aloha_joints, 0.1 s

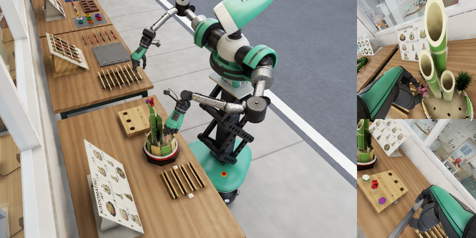R joints 35 108 -37 123 89 -42 18, 424 -379 273, 0 0 -100, 99 17 0, 26, tips 14 18 124, 15 76 125, 6 43 75, -10 40 66, -22 39 59. L joints 80 44 -85 107 42 -79 101, 551 125 204, 11 -22 -97, -87 -49 2, 8, tips 14 -30 123, 16 -61 125, 6 -45 62, -10 -43 56, -22 -41 51. Torso joints 297. Base. Camera 1095 1007 1241, -42 -61 -67, -82 57 0
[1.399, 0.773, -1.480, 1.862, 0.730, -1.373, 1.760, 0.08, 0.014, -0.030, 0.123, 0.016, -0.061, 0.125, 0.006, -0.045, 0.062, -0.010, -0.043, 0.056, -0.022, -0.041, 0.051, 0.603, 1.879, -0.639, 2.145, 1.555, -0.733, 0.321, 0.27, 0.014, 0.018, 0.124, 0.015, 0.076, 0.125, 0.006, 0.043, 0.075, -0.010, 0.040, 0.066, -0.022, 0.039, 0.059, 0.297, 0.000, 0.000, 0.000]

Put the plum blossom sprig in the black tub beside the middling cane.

[1.399, 0.769, -1.481, 1.858, 0.730, -1.372, 1.759, 0.06, 0.014, -0.031, 0.123, 0.016, -0.060, 0.124, 0.006, -0.044, 0.063, -0.010, -0.043, 0.055, -0.021, -0.041, 0.051, 0.602, 1.876, -0.638, 2.142, 1.555, -0.734, 0.319, 0.28, 0.014, 0.018, 0.124, 0.015, 0.075, 0.125, 0.006, 0.044, 0.074, -0.010, 0.040, 0.066, -0.021, 0.039, 0.059, 0.297, 0.000, 0.000, 0.000]
